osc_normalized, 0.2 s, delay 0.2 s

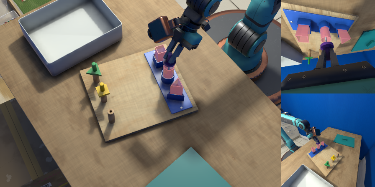R 571 -126 158, 58 -14 -80, 24 97 0, 13. Camera 1313 233 1373, -41 -26 -87, -54 84 0

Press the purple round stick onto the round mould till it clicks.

[0.007, -0.001, -0.048, 0.000, 0.000, 0.000, 1.00]
